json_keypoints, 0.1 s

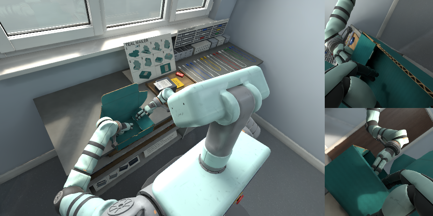R 520 -121 759, 11 47 -87, -2 88 47, 61, tips 13 7 105, 18 81 106, 4 80 105. L 498 18 752, 28 -1 -96, 3 100 0, 81, tips 12 10 103, 17 -89 104, 4 -89 105. Base. Camera 58 243 1537, 44 -50 -75, -63 -76 14
{"right": {"points": [506.9, -177.3, 864.4, 520.4, -156.1, 740.4, 518.9, -85.1, 778.5], "thumb": [13.0, 7.3, 105.3], "index": [18.0, 81.5, 105.8], "middle": [3.7, 79.6, 104.9]}, "left": {"points": [464.6, 19.2, 867.7, 499.2, 68.4, 752.4, 496.2, -32.2, 752.4], "thumb": [12.5, 10.4, 103.2], "index": [17.5, -89.4, 104.1], "middle": [3.7, -89.2, 105.0]}, "base": [0.0, 0.0, 0.000]}

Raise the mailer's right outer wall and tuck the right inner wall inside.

{"right": {"points": [504.2, -172.2, 863.4, 520.8, -155.4, 739.8, 519.1, -86.9, 772.1], "thumb": [13.0, 8.5, 104.8], "index": [17.6, 77.4, 105.8], "middle": [3.7, 77.4, 105.0]}, "left": {"points": [464.6, 19.0, 866.9, 499.2, 68.3, 751.6, 496.2, -32.3, 751.6], "thumb": [13.3, 11.0, 103.7], "index": [17.4, -89.6, 104.4], "middle": [3.7, -89.3, 104.9]}}
